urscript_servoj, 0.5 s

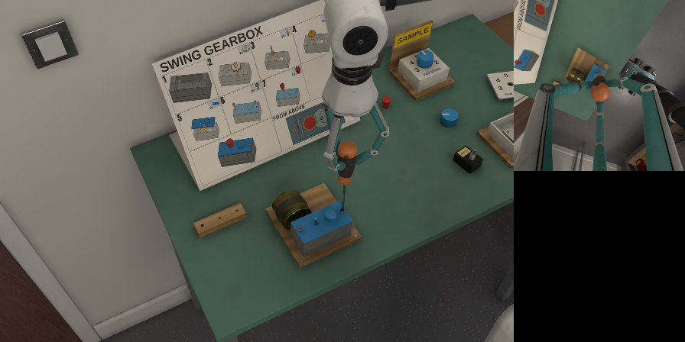R joints 101 26 -98 95 -80 86 69, 474 1 242, -1 1 -100, -100 2 1, 25, tips 0 -21 198, 20 10 198, -10 7 197. Torso joints 449. Base. Camera -60 374 1055, 57 -22 -79, -44 -89 -7
servoj([1.7709, 0.4529, -1.7140, 1.6648, -1.3877, 1.4933, 1.2091])
rq_move(219)
set_thumb([0.000, -0.021, 0.198])
set_index([0.020, 0.010, 0.198])
set_middle([-0.010, 0.007, 0.197])
set_torso([0.449])
set_base([0.000, 0.000, 0.0000])

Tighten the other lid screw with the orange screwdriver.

servoj([1.7809, 0.4520, -1.6957, 1.6609, -1.3755, 1.5166, 1.1076])
rq_move(241)
set_thumb([0.002, 0.007, 0.188])
set_index([-0.019, -0.012, 0.179])
set_middle([0.007, -0.013, 0.187])
set_base([0.000, 0.000, -0.0003])
